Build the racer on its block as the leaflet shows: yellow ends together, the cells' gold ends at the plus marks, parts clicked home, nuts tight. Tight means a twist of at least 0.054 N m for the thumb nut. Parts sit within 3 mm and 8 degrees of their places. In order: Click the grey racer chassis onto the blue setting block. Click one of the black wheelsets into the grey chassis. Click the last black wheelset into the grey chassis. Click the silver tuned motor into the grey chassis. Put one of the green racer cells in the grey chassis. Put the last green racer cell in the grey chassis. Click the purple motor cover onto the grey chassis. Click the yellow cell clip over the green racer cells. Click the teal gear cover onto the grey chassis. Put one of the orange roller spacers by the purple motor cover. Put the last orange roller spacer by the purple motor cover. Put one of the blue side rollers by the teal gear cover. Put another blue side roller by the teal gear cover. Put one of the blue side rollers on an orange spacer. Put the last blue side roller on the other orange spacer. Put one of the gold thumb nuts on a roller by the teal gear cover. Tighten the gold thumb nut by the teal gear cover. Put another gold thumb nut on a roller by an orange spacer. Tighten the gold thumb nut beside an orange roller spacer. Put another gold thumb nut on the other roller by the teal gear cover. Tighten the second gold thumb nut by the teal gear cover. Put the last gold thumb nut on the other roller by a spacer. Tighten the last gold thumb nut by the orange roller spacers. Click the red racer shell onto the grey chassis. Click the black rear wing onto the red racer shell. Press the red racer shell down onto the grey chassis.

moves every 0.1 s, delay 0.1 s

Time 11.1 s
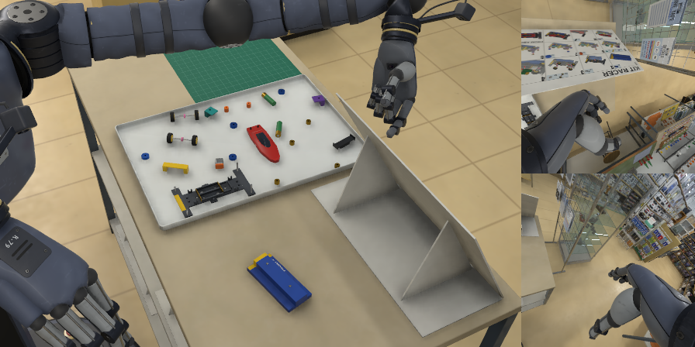C545 R453633337500600500590500457096t515488623i521606624m504606625r487607622l472604602e377615294 L552654445459511410473404501033t515487624i515421625m506456575r490460566l479461560e486640493

L484488492493505497500
L474482490490507495500e490519527
L467478487487509493500e487519530
L464477486486509491500
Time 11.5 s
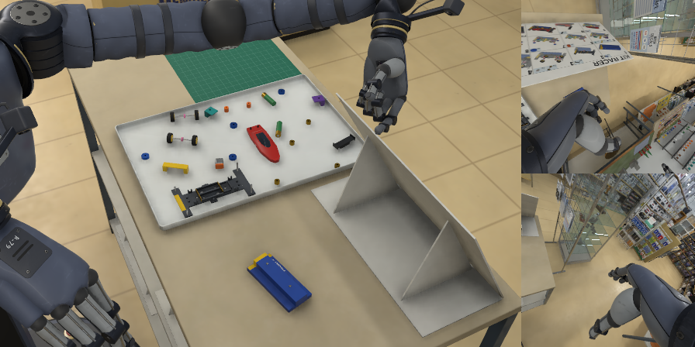C545 R453633337500600500590500457096t515488623i521606624m504606625r487607622l472604602e377615294 L542647440450502413467407517033t515487624i515421625m506456575r490460566l479461560e482647503

L464478486486509490500
L464481488487509489500
L465484490487508488500
L465487492488507487500
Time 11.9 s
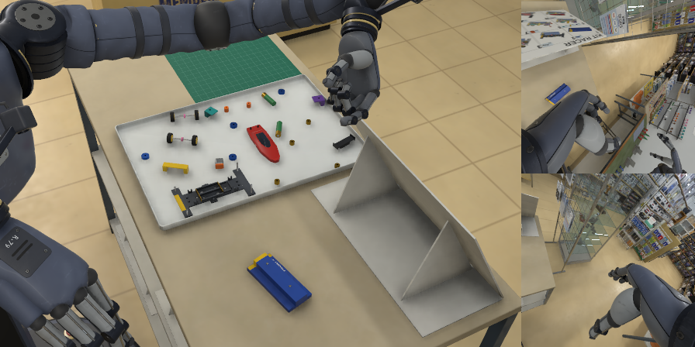C545 R453633337500600500590500457096t515488623i521606624m504606625r487607622l472604602e377615294 L526638435440495420456419538033t515487624i515421625m506456575r490460566l479461560e476654513

L466489494489507486500
L467492496490506485500
L468496498491506484500
L468500500492505484500
